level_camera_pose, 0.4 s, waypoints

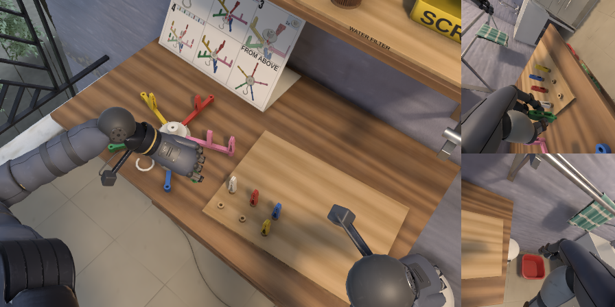R 278 675 201, 0 100 0, 92 0 40, 96, tips 15 -12 123, 21 106 124, 4 106 125, -13 107 122, -28 104 102. L -55 850 520, 27 90 35, -88 8 47, 0, tips 22 -44 122, 23 -72 128, 5 -36 72, -10 -40 66, -21 -39 60. Camera 957, 4 83 56, 100 -4 0
R569669300500600500592500540096t500500500i500500500m500500500r500500500l500500500 L486713380527590535412508547000t500500500i500500500m500500500r500500500l500500500

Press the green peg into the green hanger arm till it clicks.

R570669300 L458707395511590542401509508000t500497499i500504500m500500501r500501501
